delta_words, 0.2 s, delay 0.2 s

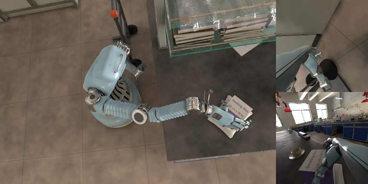R 323 1209 300, 51 67 54, 71 2 -70, 108, tips 16 10 119, 25 170 118, 7 171 118, -11 171 113, -29 167 91. L -288 2013 941, -74 57 35, -67 -58 -47, 108, tips 16 -23 126, 25 -155 127, 7 -155 127, -11 -156 122, -28 -156 103. Camera 2201, -13 93 33, 99 14 0

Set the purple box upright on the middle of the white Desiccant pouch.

R left 28 up 59 near 21t500499500i500500500m500500500r500500500l500500501 L right 0
